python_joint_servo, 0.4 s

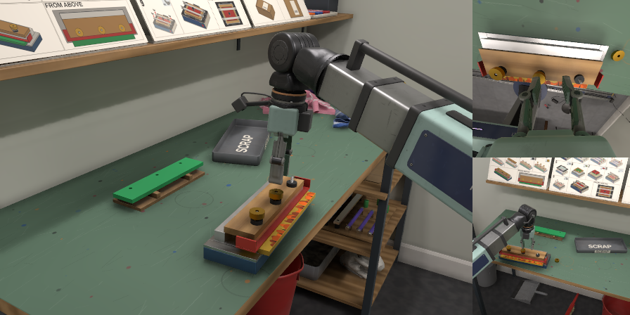R joints 22 106 64 64 4 -105 147, 582 -200 118, 3 5 -100, 21 -98 -4, 40. Torso joints 495. Base. Camera 235 565 469, 47 -81 -36, -86 -51 3
arm.servo_j([0.384, 1.846, 0.064, 0.064, 0.062, -1.837, 2.560])
arm.gripper.move(0.040)
torso.move(0.495)
base.move(0.000, 0.000, 0.000)

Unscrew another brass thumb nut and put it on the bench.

arm.servo_j([0.322, 1.854, 0.057, 0.057, 0.002, -1.852, 2.912])
